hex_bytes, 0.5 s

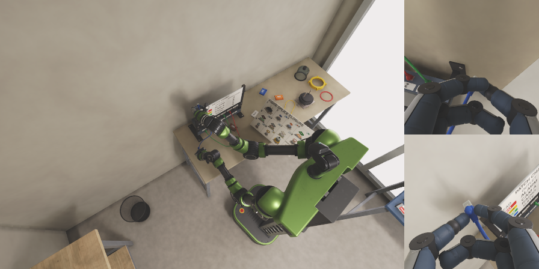R -76 1145 757, -19 54 82, 92 39 -5, 0, tips 0 -11 146, 12 12 147, -12 -22 98. L -89 1620 667, -19 72 67, -87 20 -45, 0, tips 0 13 146, 12 11 128, -12 22 97. Base. Camera 2552, -4 89 45, 100 5 0

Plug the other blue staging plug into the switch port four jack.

800800800800800800FFF800800800800800800800800800800800800800800800FFF8007A07EE800800800800800800800800800
